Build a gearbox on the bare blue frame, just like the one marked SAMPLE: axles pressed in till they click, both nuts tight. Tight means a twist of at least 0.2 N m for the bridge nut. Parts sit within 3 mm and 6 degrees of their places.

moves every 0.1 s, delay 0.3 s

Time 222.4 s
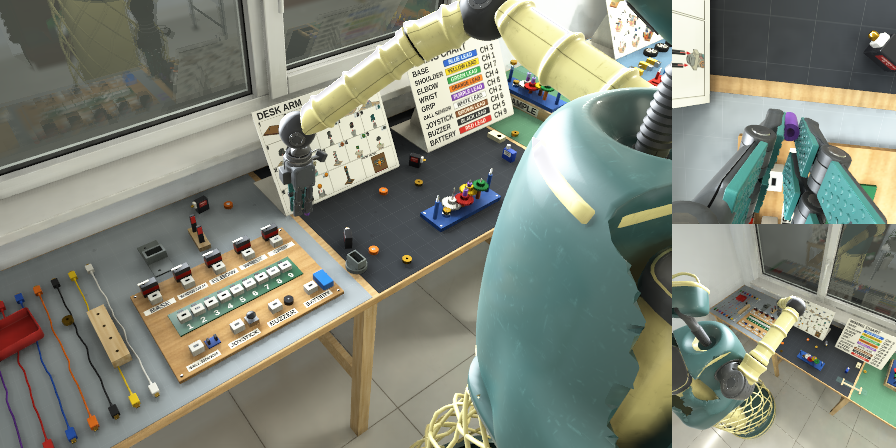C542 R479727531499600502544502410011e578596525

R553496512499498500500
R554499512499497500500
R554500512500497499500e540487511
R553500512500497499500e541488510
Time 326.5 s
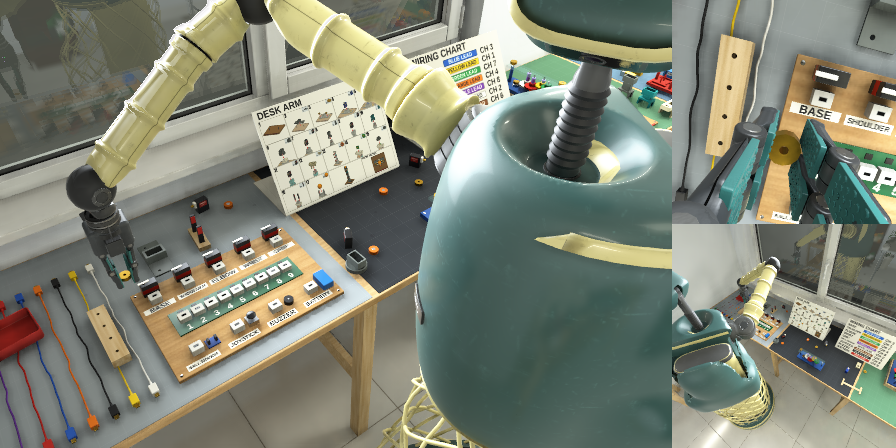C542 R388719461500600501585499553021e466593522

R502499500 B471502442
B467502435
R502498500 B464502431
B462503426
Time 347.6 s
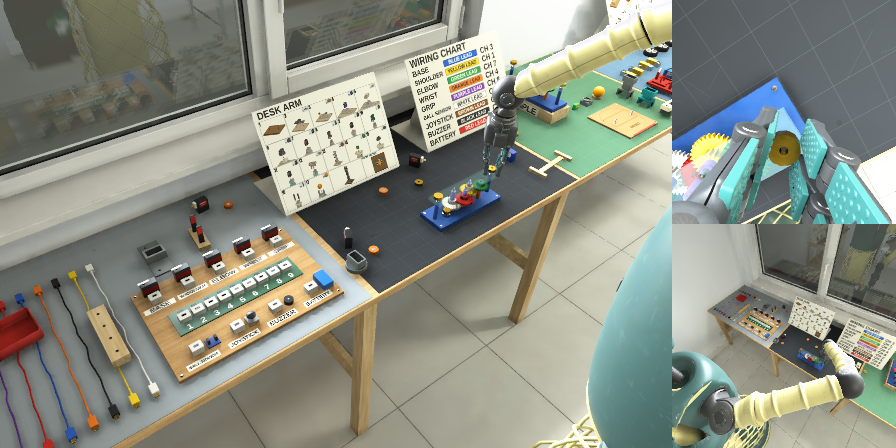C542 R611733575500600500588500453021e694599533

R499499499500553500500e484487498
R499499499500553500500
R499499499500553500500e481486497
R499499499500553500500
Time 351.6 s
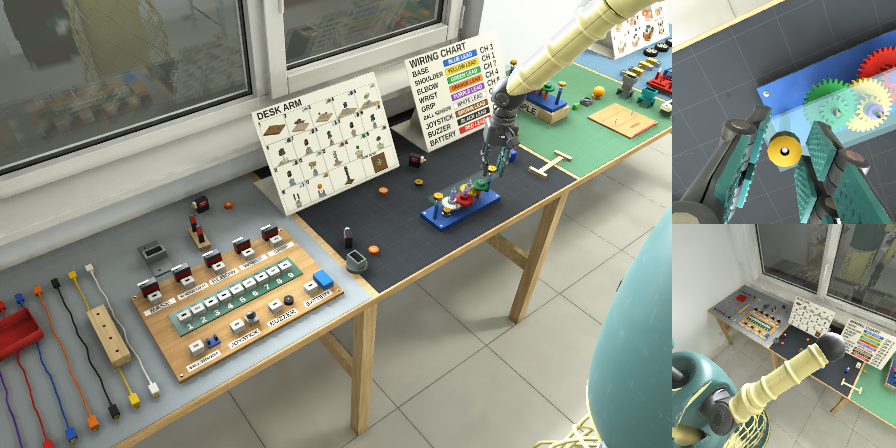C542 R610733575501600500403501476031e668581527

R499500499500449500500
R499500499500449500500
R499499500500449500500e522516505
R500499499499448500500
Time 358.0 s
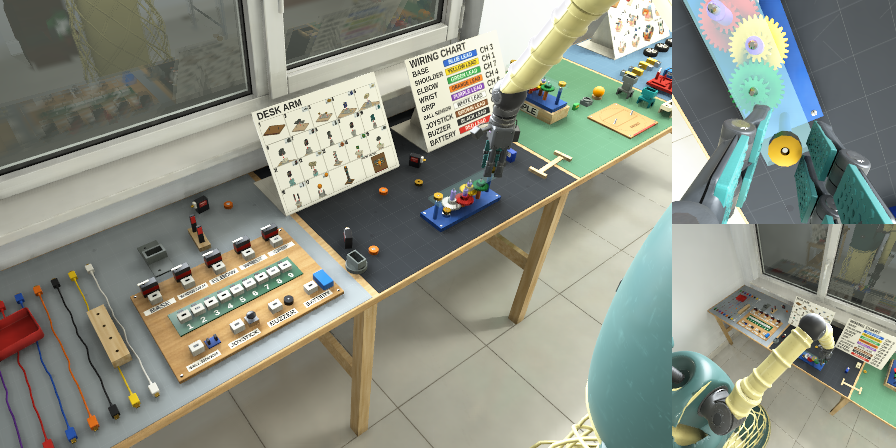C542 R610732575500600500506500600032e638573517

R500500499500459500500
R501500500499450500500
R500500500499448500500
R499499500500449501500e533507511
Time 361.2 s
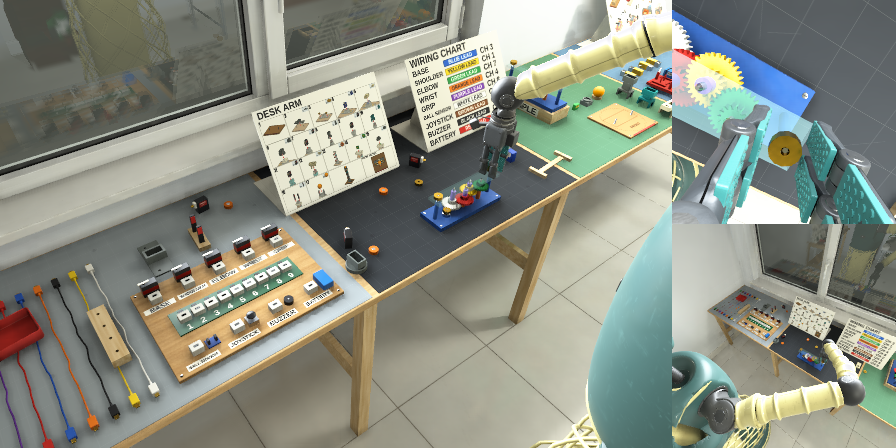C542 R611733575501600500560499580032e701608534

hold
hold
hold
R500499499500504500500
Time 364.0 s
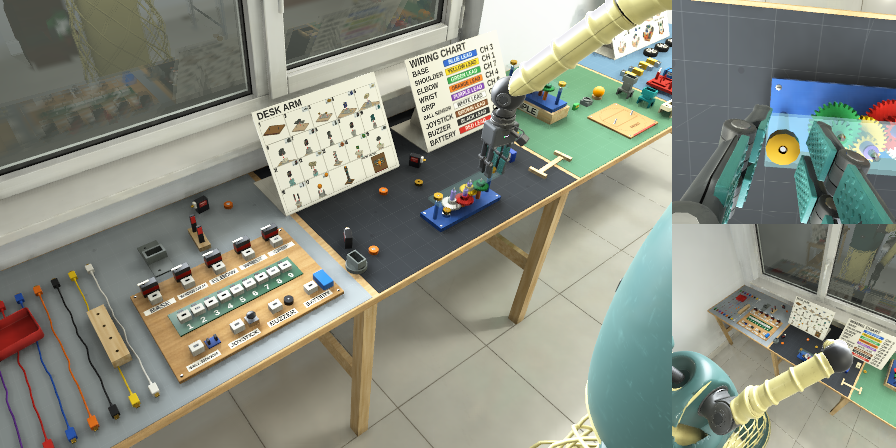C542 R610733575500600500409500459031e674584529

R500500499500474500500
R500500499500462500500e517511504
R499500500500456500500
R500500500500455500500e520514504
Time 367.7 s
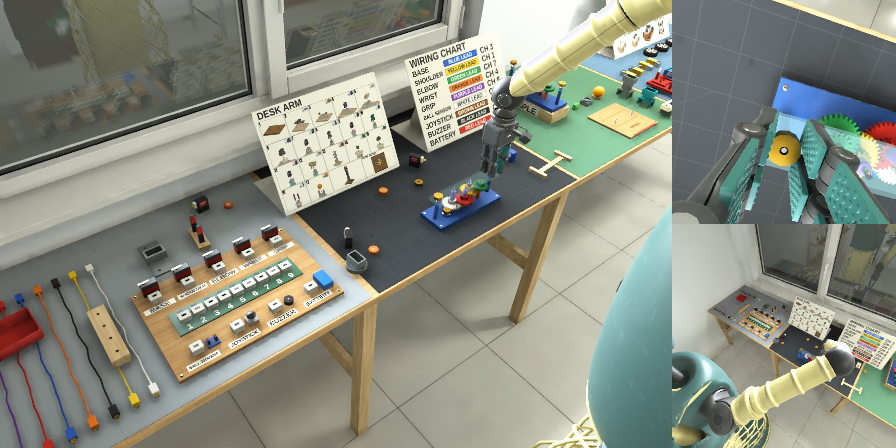C542 R611733575500600499416500445021e676586529

hold
R500499500501501500515
hold
hold
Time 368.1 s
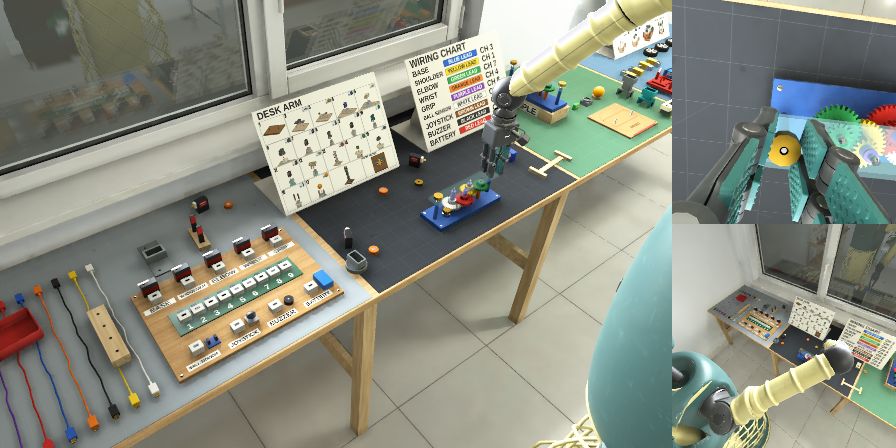C542 R611733575500600499410500455021e675585529

hold
R499499499500501500540
R499490499500500500540
R500479499500500500532
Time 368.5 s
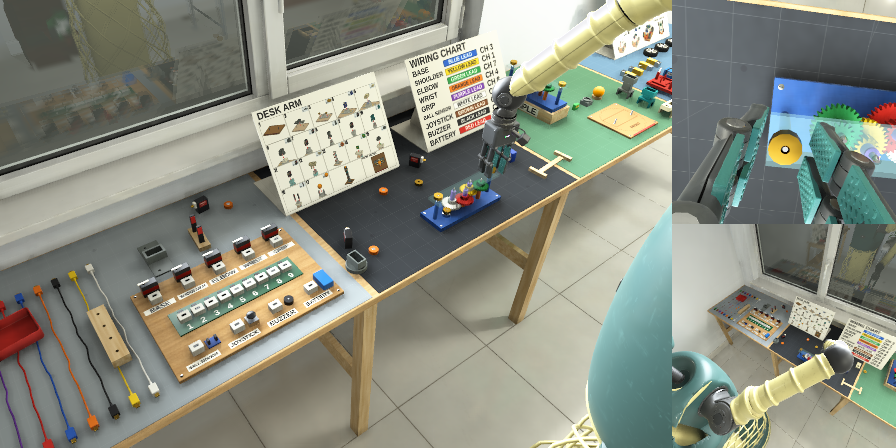C542 R611733575500600500410500456036e675584529

R500466499e512481492
R500456499e516477489
R501451498e517474487
R503451495e518473485
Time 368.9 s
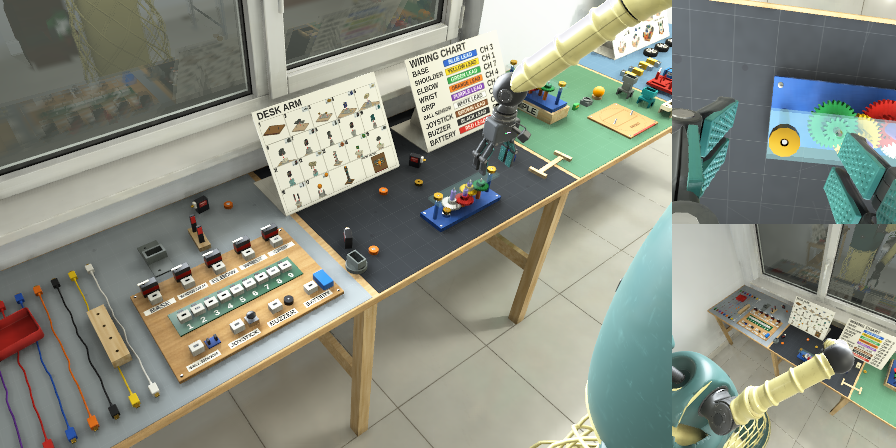C542 R611727575500600500410500457080e678579527

R507455489e520472483
R512461483e522474482
R515473479e520479484
R515485478e517484488
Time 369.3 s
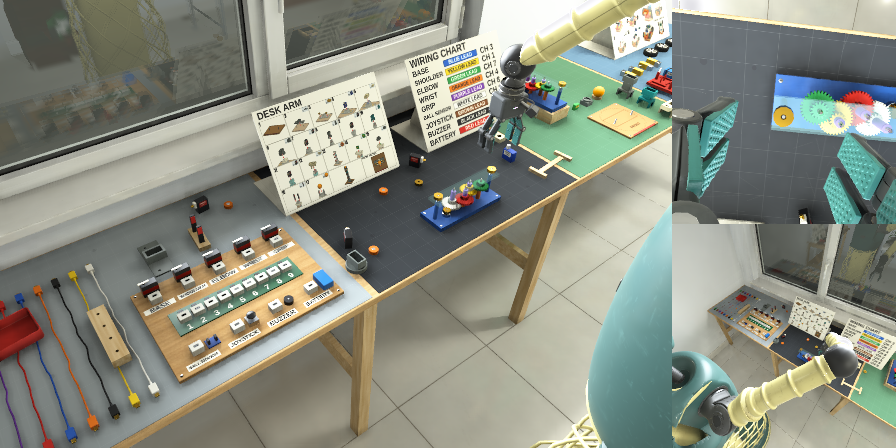C542 R611706574499600500410500457080e686567520

R512494483e511490492
R508498489499500499500e506495496
Re502499499
hold
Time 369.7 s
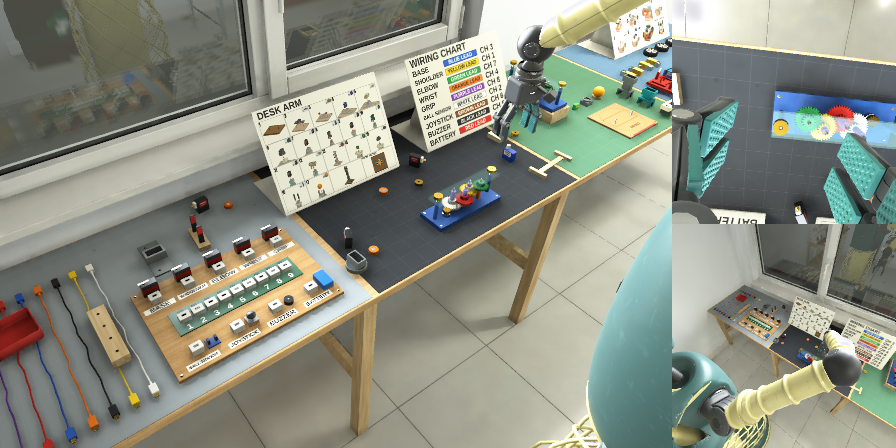C542 R618696565499600500410500456080e694559514

R500500499
hold
hold
hold
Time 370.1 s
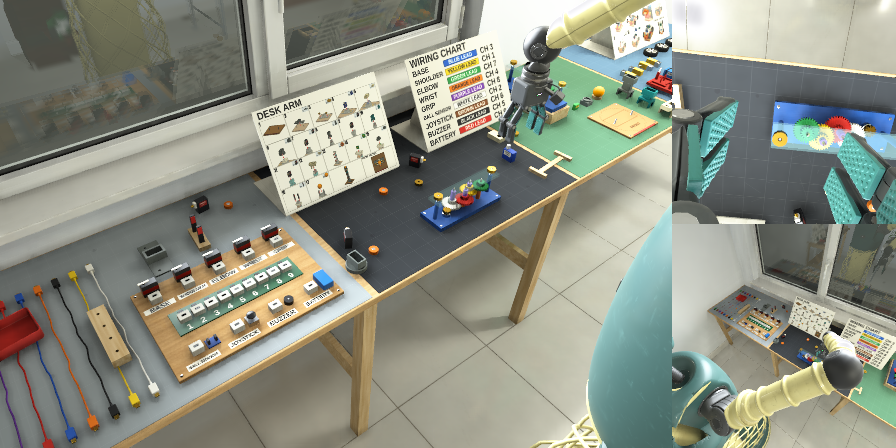C542 R619696563500600500410500456080e695558513

hold
hold
hold
hold
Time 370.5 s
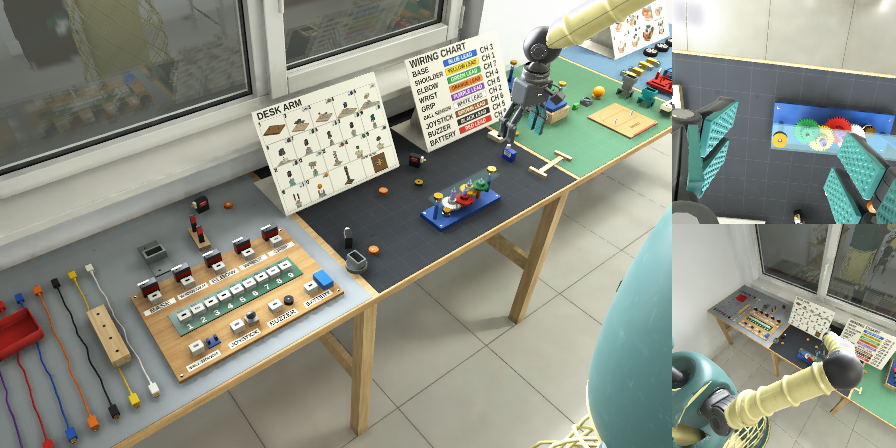C542 R619696563500600499410500456080e695558513

hold
hold
hold
hold
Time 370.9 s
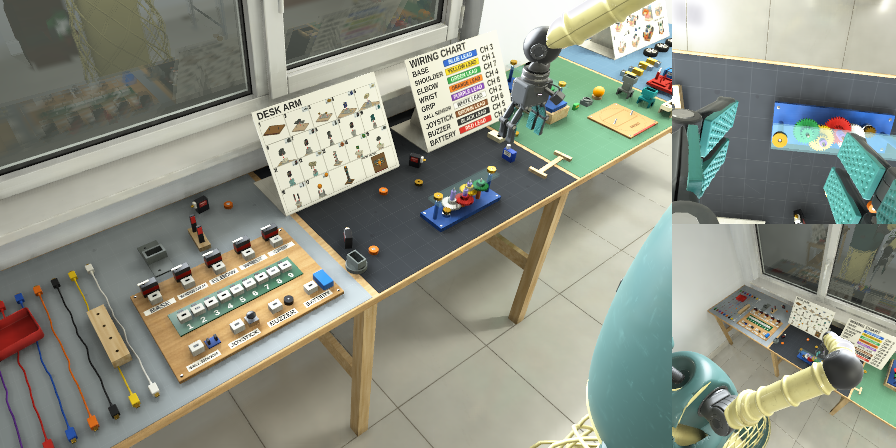C542 R619696563500600499410500456080e695558513

done
